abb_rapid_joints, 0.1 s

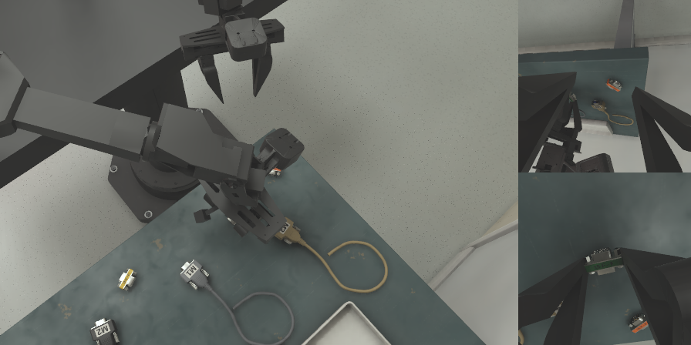R joints 40 51 53 0 77 -55, 489 -113 826, -2 -1 -100, -100 -7 2, 30. L joints 64 27 88 -25 43 56, 351 8 895, 44 -24 -87, 41 91 -4, 52. Camera 654 -240 1501, -27 28 -92, 65 76 4
T_ROB_R: MoveAbsJ [39.7,51.0,53.0,0.3,77.0,-54.6], vmax, fine, tool0;
T_ROB_R: g_MoveTo 29.8;
T_ROB_L: MoveAbsJ [64.0,27.1,88.2,-25.4,42.6,55.7], vmax, fine, tool0;
T_ROB_L: g_MoveTo 52.0;

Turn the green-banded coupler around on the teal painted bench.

T_ROB_R: MoveAbsJ [40.3,49.7,53.9,0.5,77.0,-39.2], vmax, fine, tool0;
T_ROB_R: g_MoveTo 25.4;
